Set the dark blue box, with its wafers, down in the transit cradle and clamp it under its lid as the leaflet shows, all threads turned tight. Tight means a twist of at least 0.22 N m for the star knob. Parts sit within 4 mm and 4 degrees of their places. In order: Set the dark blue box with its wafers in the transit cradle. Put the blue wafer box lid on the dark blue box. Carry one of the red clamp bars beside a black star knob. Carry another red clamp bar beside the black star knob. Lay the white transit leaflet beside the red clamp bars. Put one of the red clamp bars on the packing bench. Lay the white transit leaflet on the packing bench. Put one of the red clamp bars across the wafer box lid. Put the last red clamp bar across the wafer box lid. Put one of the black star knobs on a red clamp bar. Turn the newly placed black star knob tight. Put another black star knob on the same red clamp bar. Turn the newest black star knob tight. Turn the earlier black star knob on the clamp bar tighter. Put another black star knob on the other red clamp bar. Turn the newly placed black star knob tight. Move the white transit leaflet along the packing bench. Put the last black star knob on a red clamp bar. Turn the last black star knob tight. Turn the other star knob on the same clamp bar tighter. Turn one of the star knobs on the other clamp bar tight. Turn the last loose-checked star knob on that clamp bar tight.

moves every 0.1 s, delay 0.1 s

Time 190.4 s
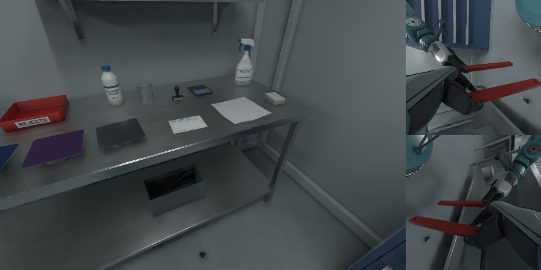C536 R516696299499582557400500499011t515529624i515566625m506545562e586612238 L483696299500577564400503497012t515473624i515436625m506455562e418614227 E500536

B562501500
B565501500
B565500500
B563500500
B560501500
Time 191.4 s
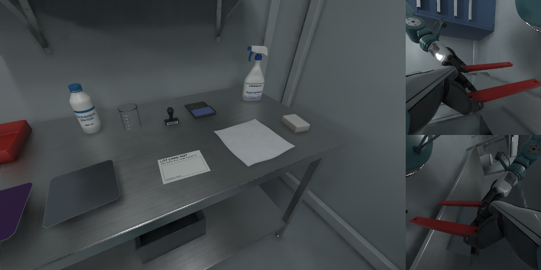C536 R516697299499583556400500499011t515529624i515566625m506545562e586611240 L483696298500577564400503497012t515473624i515436625m506455562e418614230 E500536

B508500500
hold
hold
R500501500 L500501500 B501500500
R500505500e501505501 L500505500e499505501
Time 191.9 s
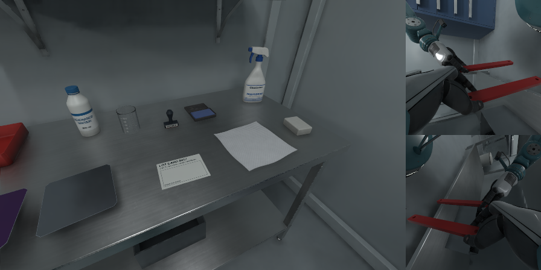C536 R516697299499582557400500499011t515529624i515566625m506545562e586611240 L483696299500577564400503497012t515473624i515436625m506455562e418614230 E500536

R500511499e502511501 L500511499e498511501
R500517498e503518501 L500517499499500500500e498518500
R500521499499500500500e502522502 L500521500e499521502
R500526500e500524503 L500526500e500523504
R500525500e500524502 L500526499e500523503
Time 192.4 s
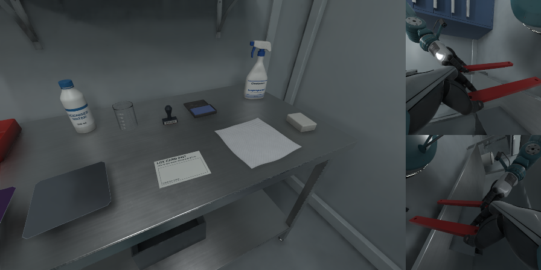C536 R516698294499583556400500499011t515529624i515566625m506545562e586612237 L483698293500578563400502497012t515473624i515436625m506455562e417614227 E500536

R500524499e500523501 L500524499e500523502
R500520500e502522500 L500520500e498521500
R500520500e502522500 L500519500e498521500
R500520499e502522500 L500520499e499521500
R500520499e502521500 L500520499e499521500
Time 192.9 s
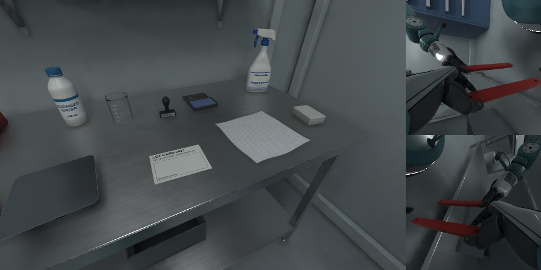C536 R516698288499583556400500499011t515529624i515566625m506545562e586611232 L483698288500577563400503497012t515473624i515436625m506455562e417613222 E500536

R500520500e502521501 L500520500e499521500
R500520500e502522501 L500521500e499521500
R500520500t500520493e502522500 L500521500e499521500
R500519499e502522500 L500519500e498521500
R500518500e503521500 L500518500e497521499
